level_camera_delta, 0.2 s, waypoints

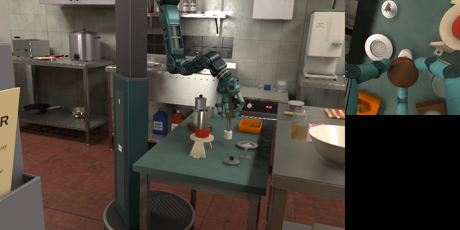R 250 337 1273, 10 98 -14, -87 16 46, 42, tips 0 -28 152, 26 15 152, -27 15 152. Base. Camera 1278, 1 26 96, 100 -3 0

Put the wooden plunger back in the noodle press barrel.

R490451493500503500485t500519492i477486489m523486489 B500500500
